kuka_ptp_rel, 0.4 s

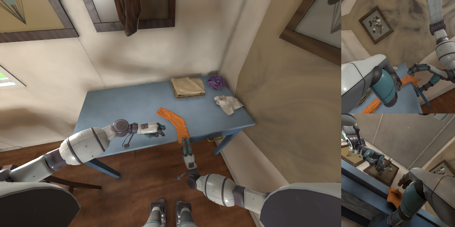R joints 15 33 -76 79 -120 -90 142, 430 -93 772, 98 21 -1, 1 0 100, 100, tips 21 -3 153, 30 118 155, 6 118 155. L joints 25 53 -53 111 118 -30 -79, 450 54 876, 12 -56 -82, -17 80 -57, 0, tips 30 -55 100, 26 -60 154, 8 -55 93. Torso joints 569. Base. Head 0 52. Camera 101 0 1542, 62 0 -79, 0 -100 0

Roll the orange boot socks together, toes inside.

R: PTP_REL {A1 1.84, A2 -4.87, A3 0.22, A4 -10.31, A5 -5.38, A6 -10.01, A7 4.42}
L: PTP_REL {A1 0.03, A2 0.02, A3 -0.06, A4 0.06, A5 -0.09, A6 0.07, A7 0.08}
